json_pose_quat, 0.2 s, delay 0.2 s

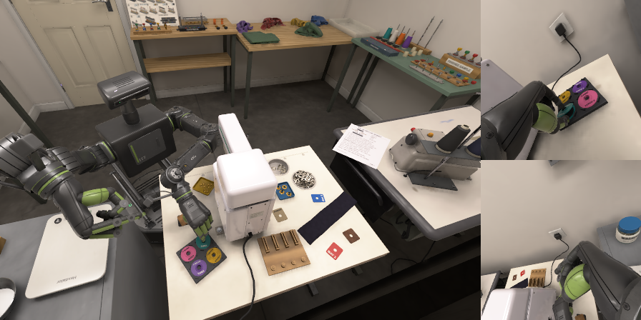R 629 -239 1109, 40 78 -48, 72 -59 -35, 0, tips 21 44 80, 18 48 125, 6 44 74, -10 40 66, -22 39 60. L 627 -107 793, 37 -4 -93, -92 9 -37, 6, tips 15 -32 124, 15 -62 126, 7 -43 74, -10 -41 66, -21 -39 60. Base. Camera 920 -258 1515, -45 51 -73, 72 69 4
{"right": {"position": [0.629, -0.239, 1.109], "rotation": [0.348, -0.812, -0.288, -0.370], "gripper": 0.000, "thumb": [0.021, 0.044, 0.080], "index": [0.018, 0.048, 0.125], "middle": [0.006, 0.044, 0.074], "ring": [-0.010, 0.040, 0.066], "little": [-0.022, 0.039, 0.060]}, "left": {"position": [0.627, -0.107, 0.793], "rotation": [0.127, -0.658, 0.729, -0.142], "gripper": 0.006, "thumb": [0.015, -0.032, 0.124], "index": [0.015, -0.062, 0.126], "middle": [0.007, -0.043, 0.074], "ring": [-0.010, -0.041, 0.066], "little": [-0.021, -0.039, 0.060]}, "base": [0.000, 0.000, 0.000]}

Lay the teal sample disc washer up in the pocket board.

{"right": {"position": [0.628, -0.239, 1.109], "rotation": [0.348, -0.811, -0.289, -0.371], "middle": [0.006, 0.043, 0.075]}, "left": {"position": [0.618, -0.106, 0.828], "index": [0.015, -0.062, 0.125], "ring": [-0.010, -0.040, 0.065]}}
